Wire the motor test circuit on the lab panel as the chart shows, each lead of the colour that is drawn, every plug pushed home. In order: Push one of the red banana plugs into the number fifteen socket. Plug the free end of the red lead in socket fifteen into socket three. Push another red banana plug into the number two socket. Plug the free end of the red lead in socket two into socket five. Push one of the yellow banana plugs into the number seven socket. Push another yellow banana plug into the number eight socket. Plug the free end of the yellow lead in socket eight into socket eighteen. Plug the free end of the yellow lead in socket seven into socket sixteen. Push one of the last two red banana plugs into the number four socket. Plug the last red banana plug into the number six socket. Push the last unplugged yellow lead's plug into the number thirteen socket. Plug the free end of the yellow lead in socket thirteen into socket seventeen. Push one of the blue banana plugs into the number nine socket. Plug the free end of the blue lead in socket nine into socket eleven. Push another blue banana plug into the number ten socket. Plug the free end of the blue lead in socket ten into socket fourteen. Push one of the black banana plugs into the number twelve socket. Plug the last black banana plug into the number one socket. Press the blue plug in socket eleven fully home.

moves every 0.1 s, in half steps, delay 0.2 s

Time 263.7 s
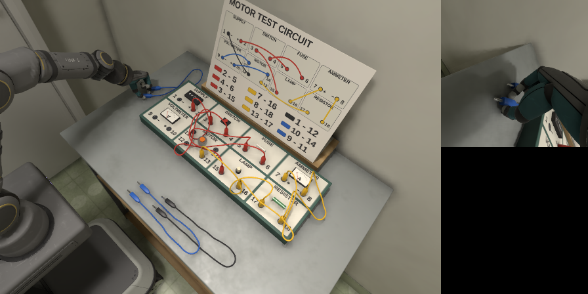C557 R444681417522597487553500585008t511523603i513551605m505537553e396594338

R508500492531500550500t501503500i500498499
R511502491542500567500t502510498i501491498m500500506
R513504491550500577500t503515495i503484495m500501498
R514504493553500581500t502514495m500500497
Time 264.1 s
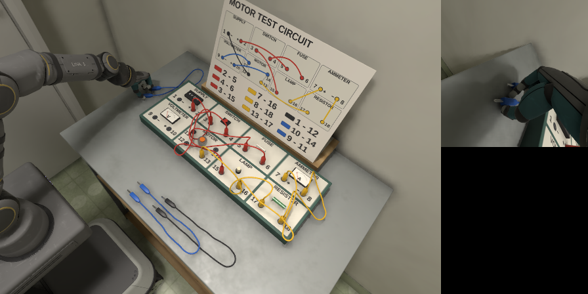C557 R444681417510599493553501585008t512524604i513553604m505536559e401594335

R516504493555502583500t502513496i502488496
R516504495555502583500m500500497
R516504497552502575500t502511497e637650386
R514504497544502563500t501509498i501490496e604644408
